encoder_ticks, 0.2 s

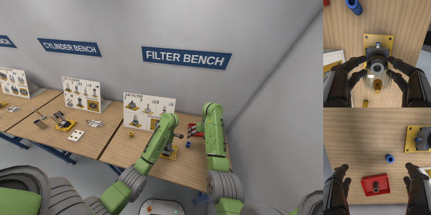R joints 3 -18 82 47 123 144 40, 495 -220 150, 0 0 -100, 18 98 0, 126, tips 19 -74 146, 18 74 147, -18 74 146, -18 -74 146. L joints -29 -3 45 73 113 155 135, 452 -8 106, 0 1 -100, -99 13 0, 47, tips 19 32 146, 18 -32 146, -18 -33 146, -18 32 146. Torso joints 841. Base. Camera 115 5 791, 70 5 -71, 7 -100 0
2082,1847,2979,2581,3443,3691,2505,126,19,-74,146,18,74,147,-18,74,146,-18,-74,146,1716,2019,2559,2878,3339,3814,3585,47,19,32,146,18,-32,146,-18,-33,146,-18,32,146,841,0,0,2048

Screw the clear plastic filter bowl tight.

2082,1847,2979,2581,3443,3691,2505,126,19,-75,147,18,74,147,-18,74,146,-18,-74,146,1716,2020,2558,2879,3340,3813,3586,47,19,32,146,18,-32,146,-18,-33,146,-18,32,146,841,0,0,2048
